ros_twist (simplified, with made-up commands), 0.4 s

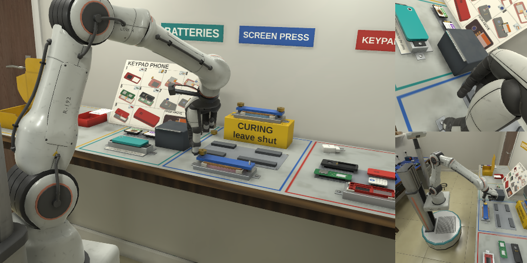R 605 -179 61, 0 0 -100, 91 42 0, 29, tips 25 29 178, 22 97 178, 9 62 105, -14 57 94, -30 56 84. Base. Camera -551 -468 463, 93 22 -29, 24 -97 2

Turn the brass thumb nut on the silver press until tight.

twist: {linear: {x: 0.016, y: -0.097, z: -0.004}, angular: {x: 0.00, y: 0.00, z: 0.00}}
gripper: {position: 0.020}
thumb: {thumb_x: -0.006, thumb_y: 0.010, thumb_z: -0.004}
index: {index_x: 0.000, index_y: 0.000, index_z: 0.000}
middle: {middle_x: 0.000, middle_y: 0.000, middle_z: 0.000}
ring: {ring_x: 0.000, ring_y: 0.000, ring_z: 0.000}
little: {little_x: 0.000, little_y: 0.000, little_z: 0.000}
cmd_vel: {linear: {x: 0.000, y: 0.000}, angular: {z: 0.000}}
